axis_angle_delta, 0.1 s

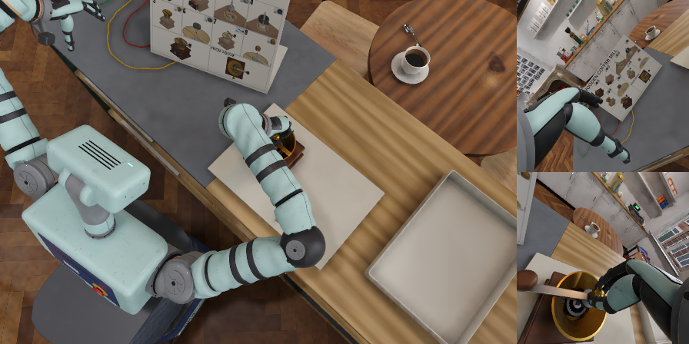R 547 -207 175, 0 0 -100, 81 -59 0, 13, tips 13 25 105, 18 51 104, 3 52 105. L 445 247 371, 0 0 -100, -100 0 0, 81, tips 13 10 103, 18 -89 104, 3 -90 105. Base. Camera 199 -383 1073, 25 17 -95, 56 -83 0

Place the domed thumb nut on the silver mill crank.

right position: 0.1 0.0 0.0; gripper: 0.1; thumb: 0.0 1.2 -0.3; index: 0.0 -0.6 -0.2; middle: 0.1 -0.6 -0.3
left position: 0.0 0.0 0.0; rotation: 0.87 -0.49 0.01 0.1
base: 0.0 0.0 0.0
